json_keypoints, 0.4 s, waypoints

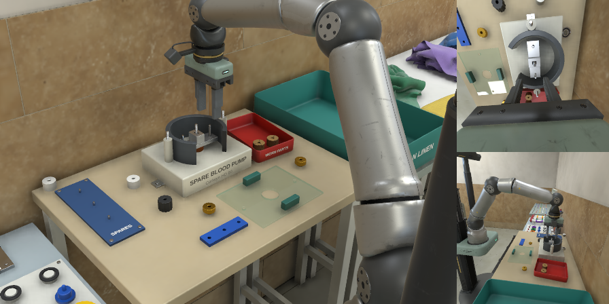R 628 -134 145, 0 -1 -100, 100 -1 0, 43. Camera -239 576 710, 64 -57 -52, -66 -75 1
{"arm": {"points": [628.3, -133.3, 265.1, 596.5, -133.8, 145.2, 659.1, -134.3, 145.0]}}

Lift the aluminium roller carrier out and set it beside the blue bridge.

{"arm": {"points": [635.1, -103.4, 226.4, 603.5, -104.0, 106.5, 666.2, -103.2, 106.3]}}
